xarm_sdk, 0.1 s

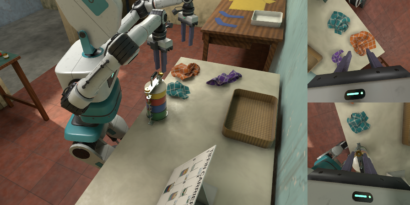R 369 72 261, 0 0 -100, 74 -67 0, 35. L 509 394 248, 0 0 -100, -59 81 0, 60. Base. Camera 455 -849 855, -11 74 -66, 99 9 -6
right.set_servo_cartesian([369.5, 72.1, 261.2, 180.0, -0.1, 48.0])
right.set_gripper_position(230)
left.set_servo_cartesian([509.2, 393.5, 247.6, -179.8, 0.1, -143.6])
left.set_gripper_position(397)
base.move(0.0, 0.0, 0.0)

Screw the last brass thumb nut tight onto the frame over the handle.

right.set_servo_cartesian([369.2, 70.9, 272.0, 180.1, 0.2, 57.4])
left.set_servo_cartesian([509.2, 393.5, 247.5, -179.8, 0.1, -143.6])
base.move(0.0, -0.1, 0.0)
